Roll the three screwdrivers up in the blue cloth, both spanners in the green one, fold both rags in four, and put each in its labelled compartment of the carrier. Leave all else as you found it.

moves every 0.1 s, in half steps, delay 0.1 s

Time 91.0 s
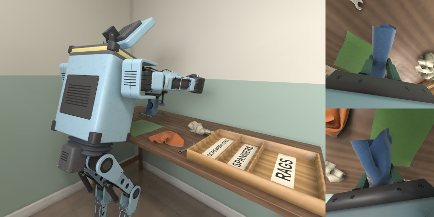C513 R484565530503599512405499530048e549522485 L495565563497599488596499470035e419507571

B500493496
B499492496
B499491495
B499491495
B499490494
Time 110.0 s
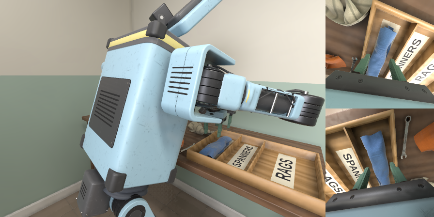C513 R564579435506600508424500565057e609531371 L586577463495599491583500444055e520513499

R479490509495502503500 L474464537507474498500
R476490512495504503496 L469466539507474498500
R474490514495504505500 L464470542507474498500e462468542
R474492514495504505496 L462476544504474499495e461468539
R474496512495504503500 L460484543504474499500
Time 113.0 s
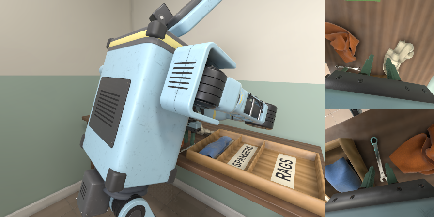C513 R538599448500600500432500573030e595544396 L539568508500600500578500563035e468499535

R500520500
R500516500
R500516500
R500512500499500502500
R500508500
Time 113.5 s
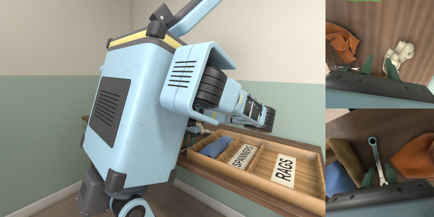C513 R538604448500600500432500573030e594547396 L539568508500600500578500563035e468499535

hold
hold
hold
R500500500500500500484
hold
hold
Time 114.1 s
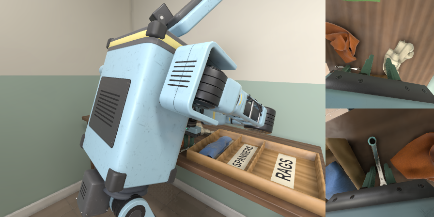C513 R538605448499600500432500573018e594548395 L539568508500600500578500563035e468499535

hold
R500500500500500500486
hold
hold
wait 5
R500478500
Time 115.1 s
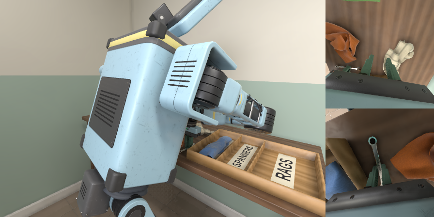C513 R538605448499600500432500573012e594548395 L539568508500600500578500563035e468499535

R499456502e508474510
R499448502
R499450502
R499452502
R498458501
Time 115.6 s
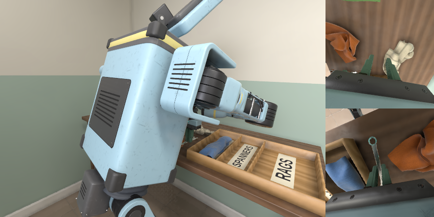C513 R537593448499600500432499573012e596542397 L539568508500600500578500563035e468499535

R498466499
R500474500500498500500
R502480501500488500500 L501502502
R502484501500476500500 L503502503
R500488500500470500500 L505502503
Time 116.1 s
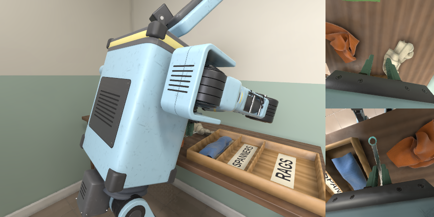C513 R537586448499600500427499568012e596538399 L539568508500600500578500563035e468499535

R500488500500470500500 L509502506
R500488500500470500500 L511504507
R500490500500470500500 L513504507
R500490500502470501500 L516506510
R500490500502470501500 L517506513
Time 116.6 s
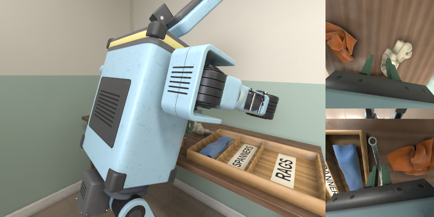C513 R537583448499600500410499544012e597535400 L542569510500600500578500563035e470500534

R500490500501470498500e503482503 L517508513
R500490500501472498500 L519508513
R500490500500472500500 L521508514
R500492500500470500500 L521508514
R502492501500470500500 L521508516e520498493
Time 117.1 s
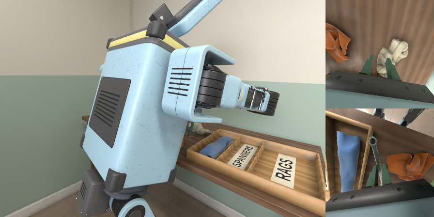C513 R537580448500600500402500518012e597531400 L548571514500600500578500563035e474502534

R500494500500470500500 L521508516e520498493
R500494500500470500500 L523506516
R500494500500470500500 L521508514
R500494500500470500500 L521508514
R500494500500470500500 L519508515
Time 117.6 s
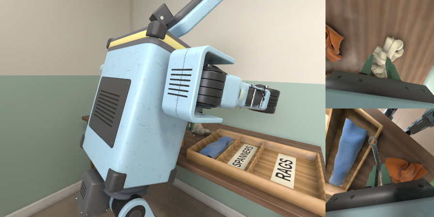C513 R537578448500600500401500489012e597529400 L554573518500600500578500563035e478503532

R500494500500470500500 L517506513
R500496500500470500500 L518506511
R500498500500470500500 L516506510
R500498500502470501500 L514506510
R500496500502470501500 L512504509
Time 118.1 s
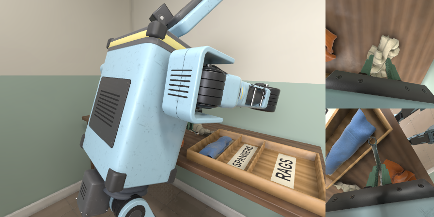C513 R537577448500600500408500461012e598528401 L558575521500600500578500563035e482505531

R500498500500470500500 L509504506
R500498500500470500500 L507502504
R500500500500474500500 L505502503
R500500500500484500500
L500500500
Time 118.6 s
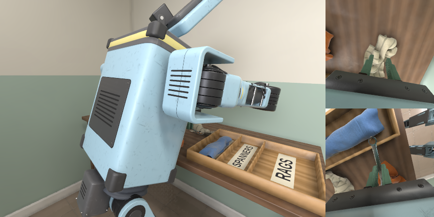C513 R537577448500600500422500438012e598527401 L560575523501600500578500563035e484506530

hold
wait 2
B500502500
B500504501
L498500501499500502500 B499507502
B499511503
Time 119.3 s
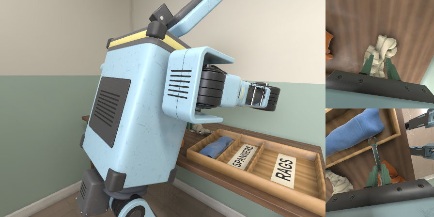C513 R537577449500600500422500437012e597527401 L560575523501600500578500563035e484506531

L500500500 B499514503
B498516504
B498519505
B498522506
B497524506
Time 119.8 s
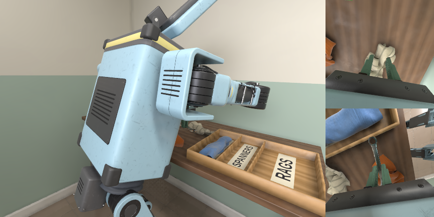C513 R531577455500600500423500436012e592527409 L553575530500600500577500564035e477506536

B497527506
B497529507
B497531508
B496532508
B496534508
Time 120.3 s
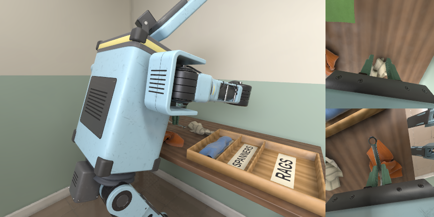C513 R518577467500600500425500434012e581527422 L538575543500600500575500566035e463506547

B496535509
B496537509
B496538509
B496538509
B496538510
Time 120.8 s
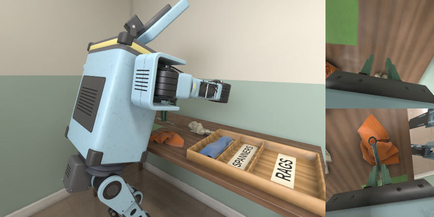C513 R502577483500600500427500432012e566527439 L519575559500600500573500569035e443506560

B496539510
B496539510
B496539509
B496538509
B496537509
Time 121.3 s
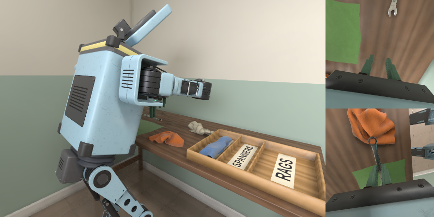C513 R483577499500600500430500429012e549527458 L498575575500600500570500571035e422506573

B496536509
B496535509
B496534509
B497533508
B497531507
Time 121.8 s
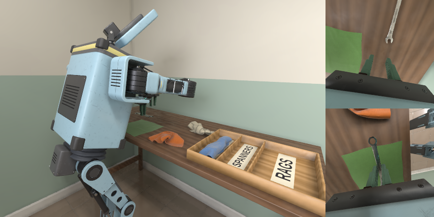C513 R466577513500600500432500427012e532527474 L478575590500600500568500574035e402506585

B497528507
B497525506
B498523506
B498521505
B498519505
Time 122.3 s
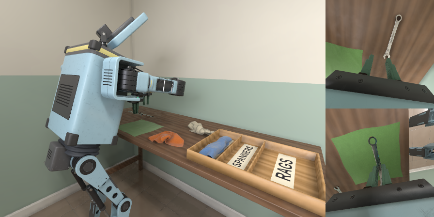C513 R452577523500600500434500425012e520527486 L462575600500600500566500575035e387506594

B498516504
B499513503
B499509502
B499506502
B500504501
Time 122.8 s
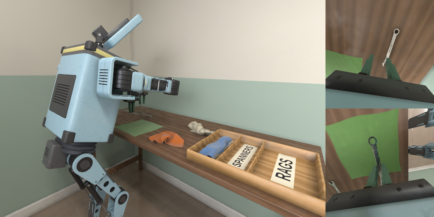C513 R444577528500600500435500424012e513527492 L453575606500600500565500576035e378506598

hold
hold
hold
hold
hold
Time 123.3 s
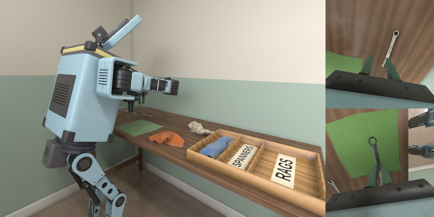C513 R444577529500600500435500424012e512527493 L453575606500600500564500576035e377506599

hold
hold
hold
R506524491 L514526510
R515548483 L528552520
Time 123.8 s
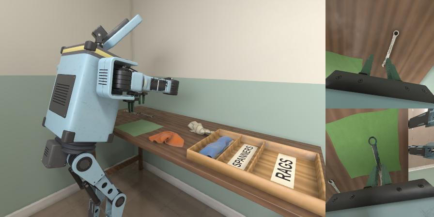C513 R444577529500600500435500424012e512527493 L453576607500600500564500576035e377506599

R517556482 L532562521
R515550483 L530554520
R512546485 L525550517500502500500
R509542488 L519546515
R509536490500502500500 L513540512
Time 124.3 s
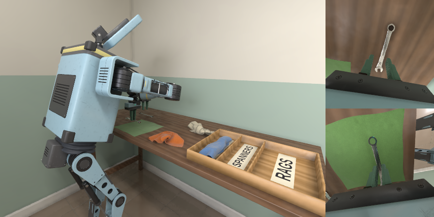C513 R448591524500600500435500424012e515534487 L461591612500600499565501576035e387516596

R506532493 L511536507502500499500e517516492
R503528497 L505530503
R502526499 L499526502
R501524498 L500526500
R501522498 L502524501
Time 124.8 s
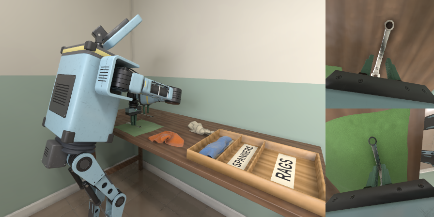C513 R449600523500600500435500424012e516539484 L463600614500600500565500576035e391521594

R502518501 L500520500
R500516500 L500516500
R498512499 L500512500
R500508500 L500508500
hold
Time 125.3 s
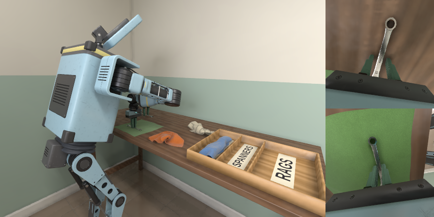C513 R449604523500600500435500424012e515542484 L463604614500600500565500576035e392525593

hold
hold
R500500500500500500510 L500502500499500502482
R500500500500500500512 L500500500499500502465
hold
hold
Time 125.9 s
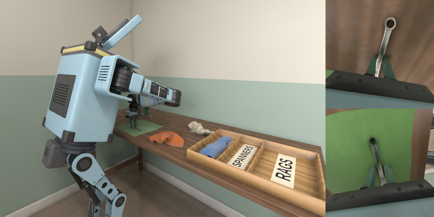C513 R449605523500600500435500424024e515542483 L463604614500600500565500576015e393525593

hold
R500496500
R500486500
R502476499
R502472499
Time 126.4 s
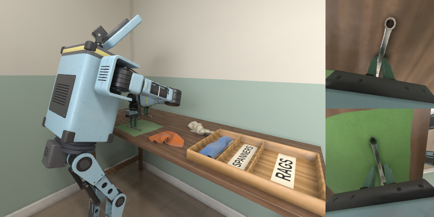C513 R449602523500600500435500424024e515542484 L463604614500600500565500576015e393525593

R501474498
R500484500
R500494500
hold
R500500500
R503498497498500499503 L498496499
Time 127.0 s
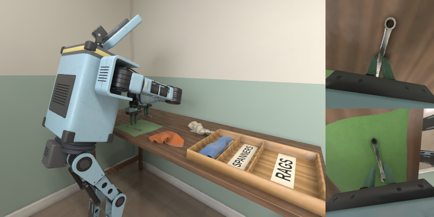C513 R450598523500600500434500424024e516539484 L463604614500600500565500576015e393525593

R519482484e516480486 L499476498
R536466472500500500503 L501456496
R544466466 L500450494
R543474462 L497462487
R543482464497500503500 L496470476e488472507
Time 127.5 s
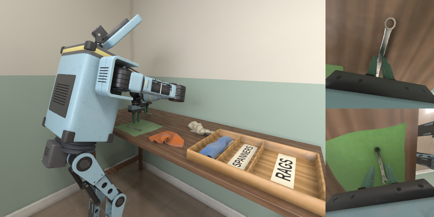C513 R456592517500600500434500424030e522534477 L462597613500600500565500576015e391520594

R545488462493500504500 L496476462
R548492459490500506500 L497480441
R549494457492500508504 L496482422
R548496459492500508500 L496484406
R546496460490500506505 L494486397e500478500
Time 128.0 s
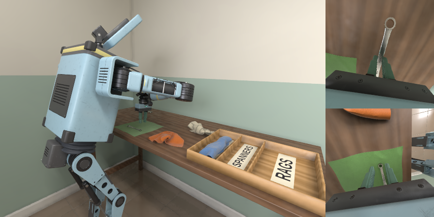C513 R469589506495600494435492425030e530531460 L461591600500600500565500576015e387514596

R540496465492500506500 L495488393e507476496
R535498470492500506500 L495490393498502499500e517482492
R526498478492500506500 L496492398e519488491
R516500486492500506500 L494498405500500500500e523494490
R508500494495500505500 L494502414e526496488
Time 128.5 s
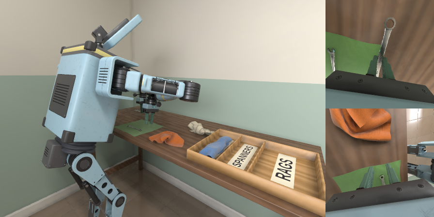C513 R479588497488598487436482426035e534528445 L460588571500600500566500575015e390509595

L493508417e529500485
L491514415498500499500e532504481
R500500500 L490520413e537510479
L489528415e541516478
L490530419
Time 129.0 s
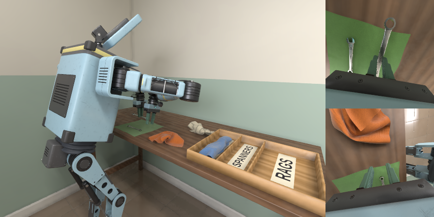C513 R480588497486598484436479426035e534528444 L457591547500600500565500576015e399510590

L492526430
L495522441
L495518457
L495512472
L497504487
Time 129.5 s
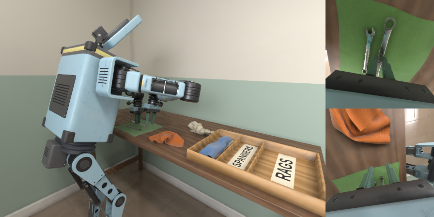C513 R480588497486598485436479426035e534528444 L455598530500600500565500576015e408515584

hold
hold
L502500501
L500502500
L499510498
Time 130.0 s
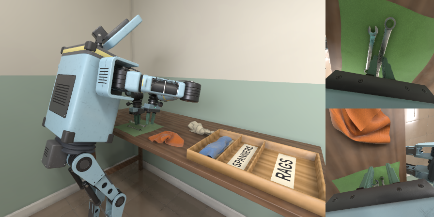C513 R480588497486598485436479426035e534528444 L455599528500600500565500576015e409516583

L499518496
L499520496
L499518498
L498512499
L498508499
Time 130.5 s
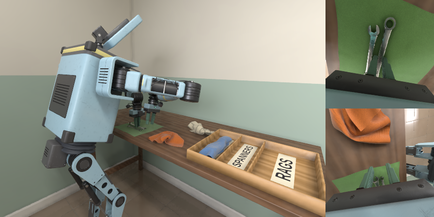C513 R480588497486598484436479426035e534528444 L455604527500600500566500576015e410519582

hold
hold
hold
L502498501500500500506
hold
L500500500500500500510
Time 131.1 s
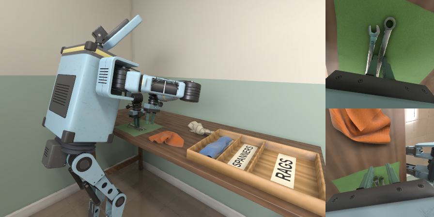C513 R480588497486598485436479426035e534528444 L455604527500600500565500576015e410519582

L500500500500500500507
hold
hold
L498494499
L498482501e498482501
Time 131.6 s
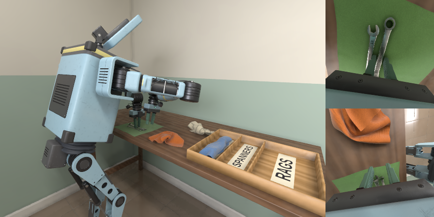C513 R480588497486598485436479426035e534528444 L455604527500600500565500576022e410519582

L497474505
L495470505
R489504501503500497500 L480476505500500500505
R470508503508500492500 L460484504
R446518500511500488500 L436492500500500500505
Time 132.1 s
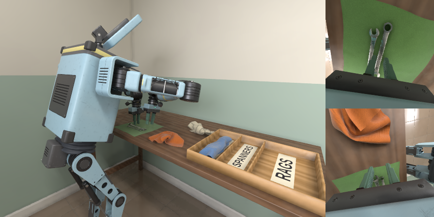C513 R479588497487598485436480426035e534528444 L453598528500600500565500576026e408514584

R421526500513500489500e485526564 L412494496
R415530501515500489500 L405496492500500500505e465490524
R421530500516500488500 L414498488e473492518
R435530495511500490500 L434504485
R452530494 L453514482
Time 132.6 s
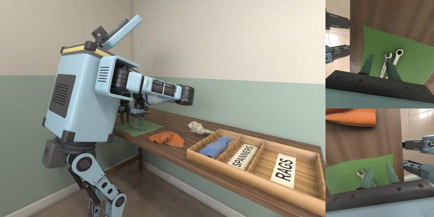C513 R460595497498600498435498424035e529536461 L431597527500600500565499576036e399512590

R467526493 L468522481
R477524494 L479526486
R486522496 L487526493
R494518498 L495520497
R498514499 L500514500
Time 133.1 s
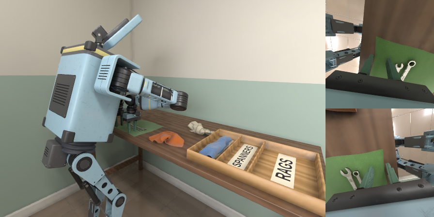C513 R451603495500600500435500424035e523544468 L422602523500600500566500576036e399518590

R500512500 L500512500
R500510500 L500510500
R500508500 L500508500
hold
hold
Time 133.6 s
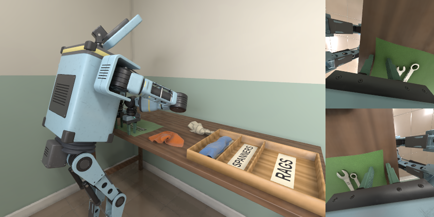C513 R451605496500600500435500424035e523546468 L422605523500600501565500576036e400520590

R504504501500500500495 L502502501498500499494
R505504503500500500489 L503504503498500499488
R505504505 L503504505
R503504503499500502494 L503504505499500502494
R503504505
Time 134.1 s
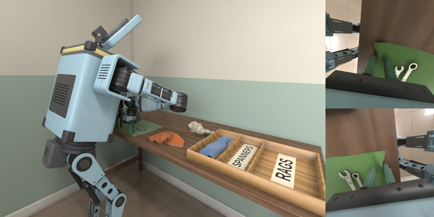C513 R452605496501600500435501424024e523546468 L423605523501600500566499575024e399520590

R503504503498500499494 L503504503500500500494
R503504503 L503504505
R503504503
L503504503
hold
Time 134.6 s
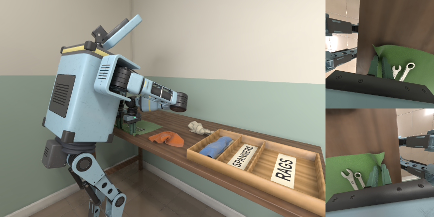C513 R452605497501600500435500424012e523545468 L423605524500600500566499575012e399520590

L501504502
R502504501499500502497 L501504502500500500496
hold
R502504501500500500500 L501504502499500502497
R502504501500500500497
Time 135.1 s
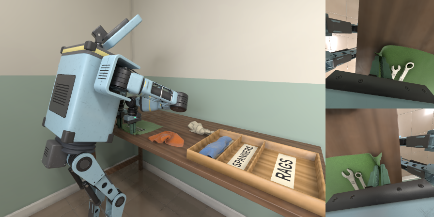C513 R452605497500600500435500424008e523545467 L423605524500600501566499575007e399520590

L499504502500500500506
R502506499500500500506
hold
R502504501 L499504502500498500497
R502504501498502499495
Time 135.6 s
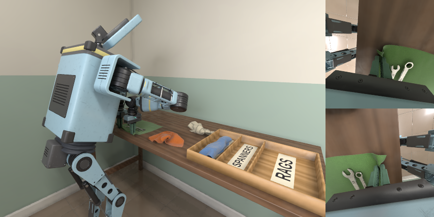C513 R452605497500600501435501424006e523545467 L423605524500600500566499575007e399520590

hold
hold
hold
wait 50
R502496501495500505500 L501496502495500505500
R505486503489500510500 L503486503489500510500
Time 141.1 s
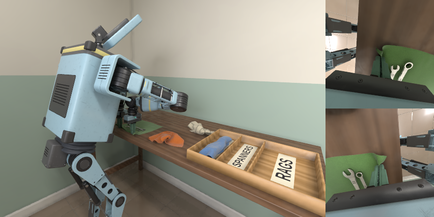C513 R452605497500600500434500424002e523545467 L423605524500600500565500576002e399520590

R507480506487500509500 L505480505489500512500
R506480508489500510500 L505480505489500512500
R508482510489500510500 L505482505489500510500
R510482511487500511500 L506482508487500511500e486484507
R512484511484500514500 L510484511484500514500
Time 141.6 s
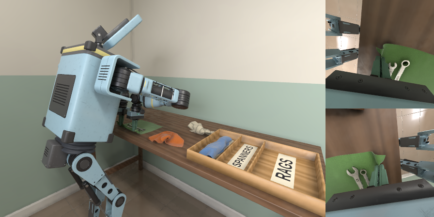C513 R454600499491599489435485425002e525541466 L425600525490599489565515575002e395516593

R515484514481500516500 L513484514481500516500
R516486519479500517500 L514486518481500518500
R517486521479500517500 L515488522478500519500
R517490521479500517500 L517490521478500519500
R517492521481500518500 L517494521479500517500
